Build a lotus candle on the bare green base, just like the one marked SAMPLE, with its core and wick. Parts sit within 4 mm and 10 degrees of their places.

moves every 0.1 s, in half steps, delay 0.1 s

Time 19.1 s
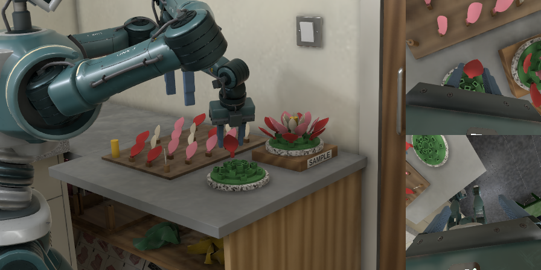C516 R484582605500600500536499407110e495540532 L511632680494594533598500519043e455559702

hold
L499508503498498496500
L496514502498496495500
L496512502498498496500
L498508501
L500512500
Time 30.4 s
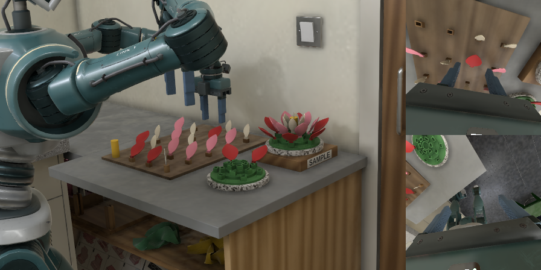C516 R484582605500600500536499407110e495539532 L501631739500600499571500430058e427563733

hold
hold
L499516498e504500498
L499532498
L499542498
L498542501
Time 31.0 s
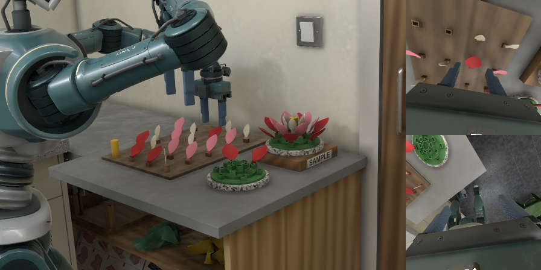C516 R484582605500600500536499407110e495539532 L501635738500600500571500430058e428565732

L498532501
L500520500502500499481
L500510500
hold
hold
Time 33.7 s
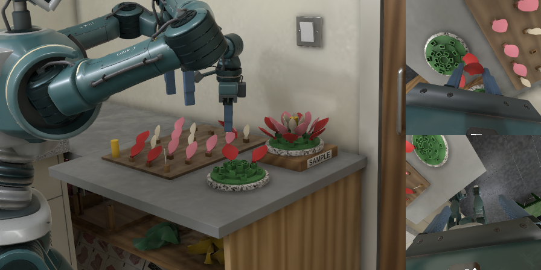C516 R484582605500600500536499407110e495540532 L511621680495600501496499600043e448550712

L516508409501396502500
L515512410501398502500
L515516410500398500500
L515522416500398500500
L514528424500400500500
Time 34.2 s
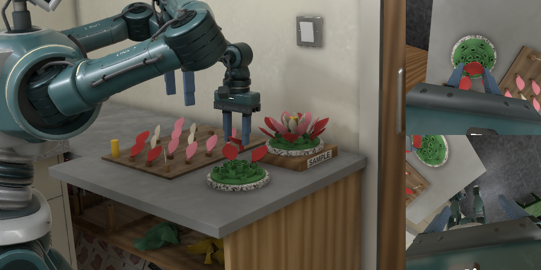C516 R484582605500600500536499407110e495540532 L516625653497600496411499545043e458550693

L513534441499410498500
L509536461499428498500
L504528480497456499500
L501520493500480500500
L500510500500494500500
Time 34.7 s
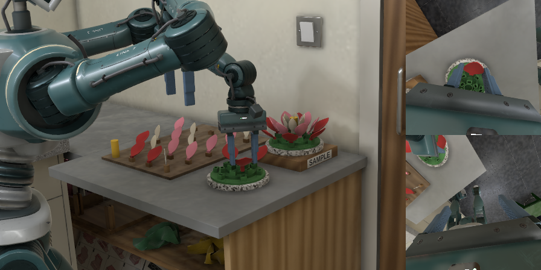C516 R484582605500600500536499407110e495540532 L518633641500600493402499483043e460553685

hold
L500500500500500500500
hold
hold
L501502502499498498500
L503504501497498497500
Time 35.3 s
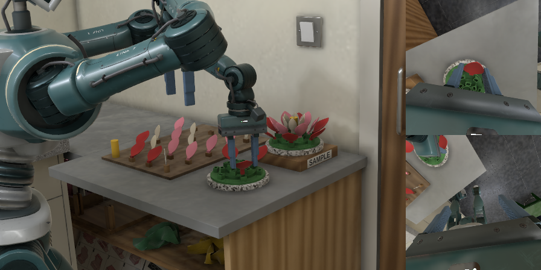C516 R484582605500600500536499407110e495540532 L518634641500600494402499481043e460554685

L503510501
L500516500
L500516500
L500514500
hold
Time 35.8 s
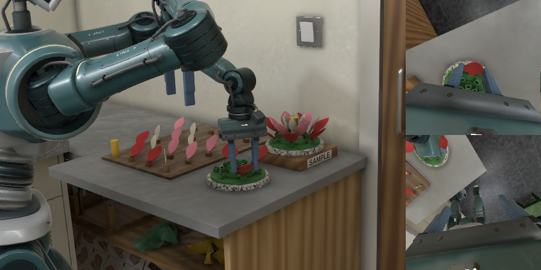C516 R484582605500600500536499407110e495540532 L518637641502600492402500480043e461556686

hold
hold
L500500500500500500510
L500500500500500500507
hold
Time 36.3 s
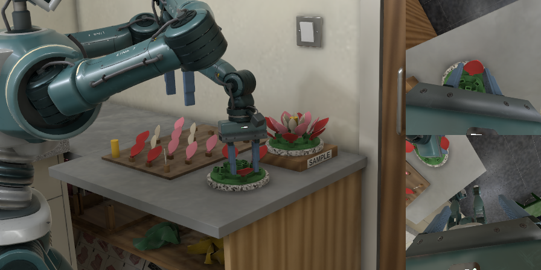C516 R484582605500600500536499407110e495540532 L518638641502600492402500480050e461556686

hold
L500496500
L500488500
L497476503500504500500
L492468510500514500500
L479466527500534500500
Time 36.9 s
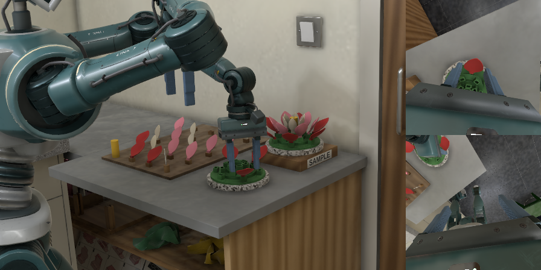C516 R484582605500600500536500407110e495540532 L518634642502600492401500483050e460553688

L462470548500562500500e477470552
L451476566502582499500
L442482576503594501500
L439488580501598502500
L437492581500600500500
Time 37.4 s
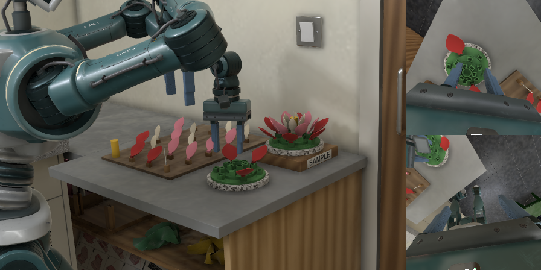C516 R484582605500600500536500407110e495540532 L506628657497600494413500549050e450547706

L438492582502602499500
L438494582502602499500
L438498582500600500508
L438500582500600500500e432500563
L440498582500600500500e426500560
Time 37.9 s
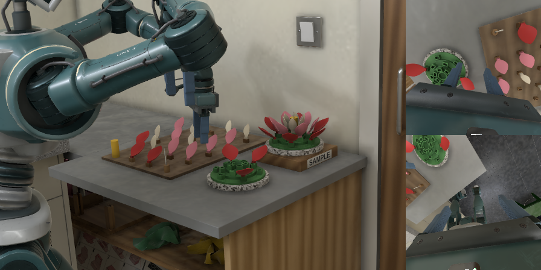C516 R484582605500600500536500407110e495540532 L491626678496600499481500598050e437547723

L439498580500600500500e422504555
L439500580497600499500e415510551
L440502582497602499500e409514547
L440502582499602498500e406514540
L439502580498600501500
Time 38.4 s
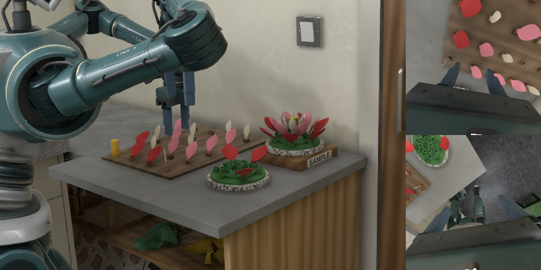C516 R484582605500600500536500407110e495540532 L472626703499600502575500566058e409550740

L439502580498600501500
L441504579498602501500
L441506579498602501500
L443508578498602501500
L446510570498594501500
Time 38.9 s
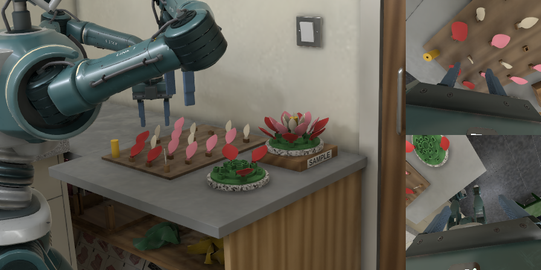C516 R484582605500600500536500407110e495540532 L456627725501600501597500477058e382558744

L455512557498580501500
L469514543499558503500
L483514525501532502500
L492510510
L497504503500502500500
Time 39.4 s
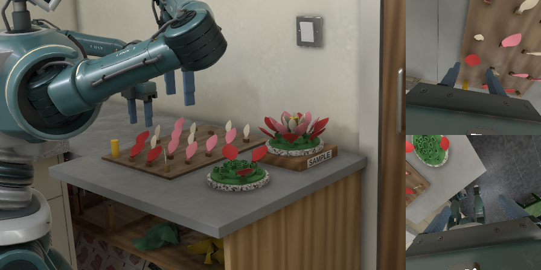C516 R484582605500600500536500407110e495540532 L447631737500600500571500430058e373562744

hold
hold
L502516499
L502532499
L500542500
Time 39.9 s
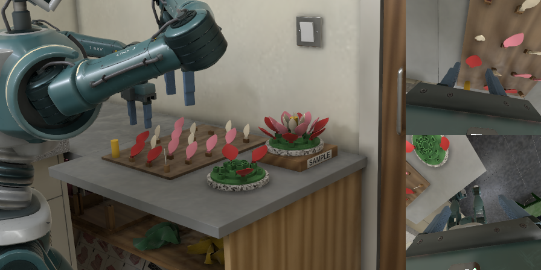C516 R484582605500600500536499407110e495540532 L447633737500600500571500429058e374563744

L500542500
L500532500
L500520500500500500481
hold
L500502500
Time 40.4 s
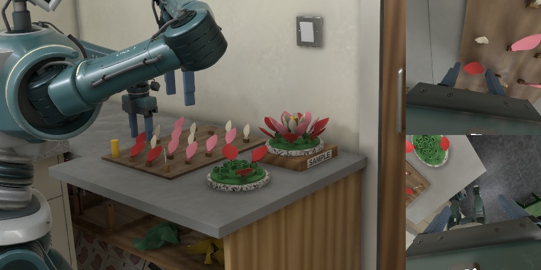C516 R484582605500600500536499407110e495540532 L447642737500600500571500429049e376563744

hold
L500498500
L500488500
L501474497
L508454488502488499500
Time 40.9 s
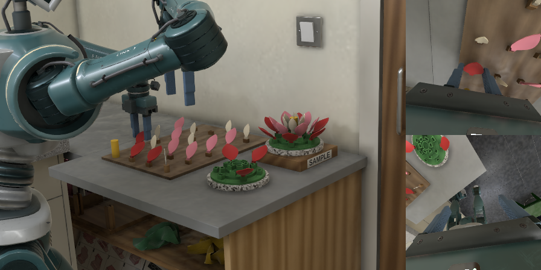C516 R484582605500600500536499407110e495540532 L447639737500600500571500429043e375563744

L516442473502472499500
L533446446502446499500
L548458421503422501500
L554474410503412501500
L555488407502408499500
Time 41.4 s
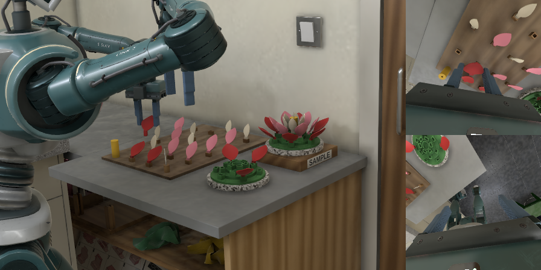C516 R484582605500600500536499407110e495540532 L457627720500600502597501478043e387558745

L557496407502404499500e602474487
L558498404502402499500e607474479
L559500401504400498500e609480469
L561500401504398498500e610484457
L560500399503398501500e608484447
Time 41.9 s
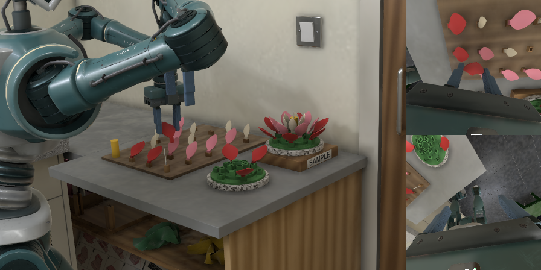C516 R484582605500600499536499407110e495540532 L471626696498600504582500557043e411553740

L560500399501396502500e602486439
L562500398503396501500e595494433
L562502398502396499500e586498428
L559506397502398499500
L560508399500398500500
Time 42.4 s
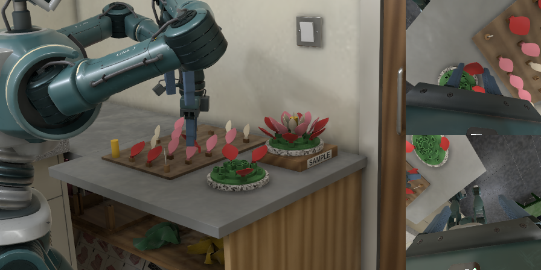C516 R484582605500600500536499407110e495540532 L489627665494600500490499599043e443551718

L555516407498408501500
L548524421500422500500
L532528449500446500500
L515528476500474500500
L506518493499490498500
